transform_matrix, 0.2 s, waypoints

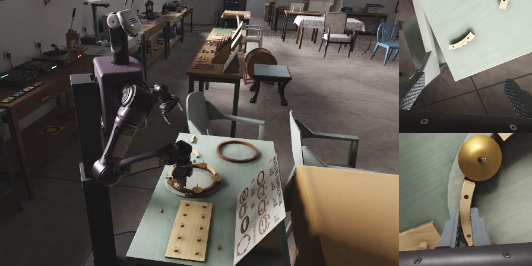R 275 -163 41, 0 0 -100, 73 68 0, 13. L 399 320 194, 46 13 -88, -78 -41 -47, 110. Base. Camera -151 -1359 973, 35 82 -45, 93 -37 3
right matrix: -0.685 0.729 0.003 0.275 0.729 0.685 0.000 -0.163 -0.002 0.002 -1.000 0.041; gripper: 0.013
left matrix: 0.421 -0.784 0.457 0.399 -0.904 -0.407 0.133 0.320 0.082 -0.469 -0.879 0.194; gripper: 0.110
base: 0.000 0.000 0.000

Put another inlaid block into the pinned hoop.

right matrix: -0.685 0.729 0.002 0.276 0.729 0.685 -0.001 -0.164 -0.002 0.001 -1.000 0.041; gripper: 0.028
left matrix: 0.421 -0.784 0.457 0.399 -0.904 -0.407 0.134 0.320 0.081 -0.470 -0.879 0.194
